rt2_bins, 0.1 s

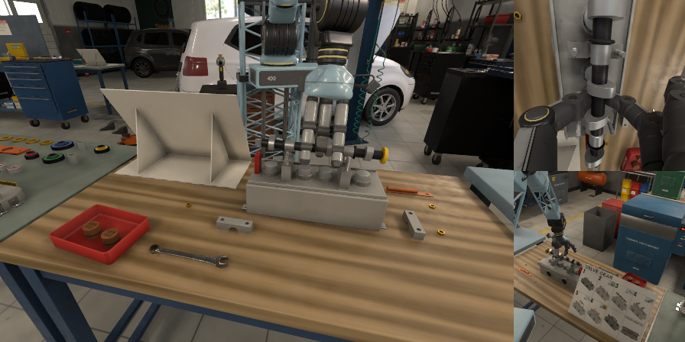R 716 -67 172, 14 -7 -99, 91 -40 15, 14, tips 0 -21 175, 30 102 174, 0 16 177, -30 94 177. Base. Camera 1221 -312 394, -87 16 -47, 18 98 0

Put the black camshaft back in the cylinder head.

0 128 128 125 128 128 128 254 128 128 128 128 128 128 128 128 128 128 128 128 128 128 128
